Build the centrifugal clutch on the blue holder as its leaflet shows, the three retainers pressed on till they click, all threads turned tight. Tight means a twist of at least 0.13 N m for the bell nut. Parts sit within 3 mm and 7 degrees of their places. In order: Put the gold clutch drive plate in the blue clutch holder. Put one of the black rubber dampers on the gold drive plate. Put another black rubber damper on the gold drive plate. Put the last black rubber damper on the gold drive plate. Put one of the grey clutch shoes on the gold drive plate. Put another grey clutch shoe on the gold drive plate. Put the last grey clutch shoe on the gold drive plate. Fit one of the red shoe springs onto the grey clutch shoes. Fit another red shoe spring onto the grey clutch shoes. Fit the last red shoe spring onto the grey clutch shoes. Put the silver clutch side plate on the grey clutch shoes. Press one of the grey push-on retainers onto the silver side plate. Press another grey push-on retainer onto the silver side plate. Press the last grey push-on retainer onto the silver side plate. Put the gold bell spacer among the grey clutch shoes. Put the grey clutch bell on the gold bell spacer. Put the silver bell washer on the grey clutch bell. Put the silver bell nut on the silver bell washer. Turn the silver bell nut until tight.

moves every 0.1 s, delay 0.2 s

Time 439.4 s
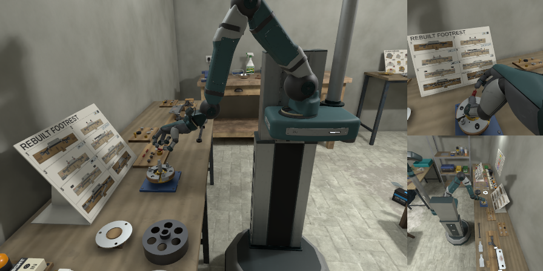C523 R457594442455569443421500561014t517526606i518567608m506545563e535478459

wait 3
R500500499 B496500502
B488500509
B481500515
B484500514
hold
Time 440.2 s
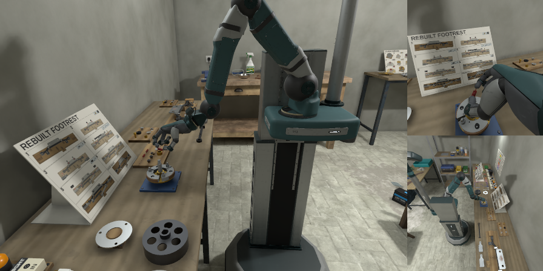C523 R458594442456569442420500560014t517526606i518567608m506545563e536478461

R500501497
hold
hold
hold
hold
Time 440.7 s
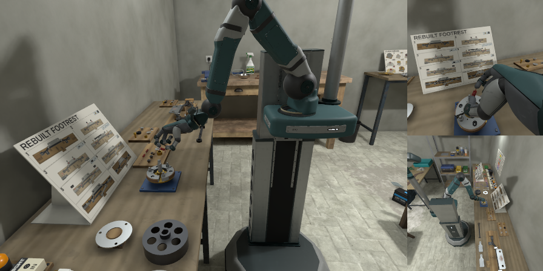C523 R459595443458569441419500558014t517526606i518567608m506545563e537478463

hold
hold
R500507501
R500516501
R500523502
